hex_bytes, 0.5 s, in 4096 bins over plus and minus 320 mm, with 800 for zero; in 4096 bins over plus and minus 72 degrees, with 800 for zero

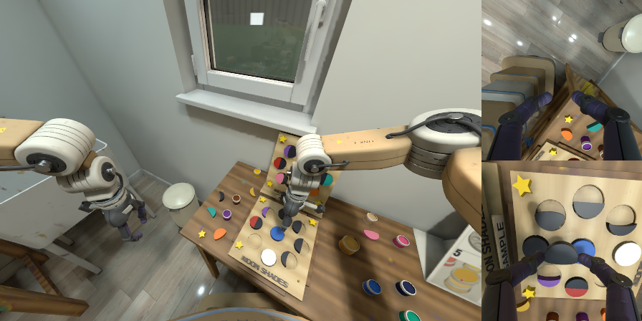R 165 549 273, 0 100 -1, -46 -1 -89, 44, tips 0 -31 146, 0 30 147. L -297 473 210, 0 100 0, -12 0 99, 27, tips 0 22 146, 0 -21 147. Base. Camera 620, 0 69 72, 100 0 0

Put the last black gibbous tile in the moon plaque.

6767788658077FD81DC45800800800800800800803800800800800800C98800800800800800800800800800
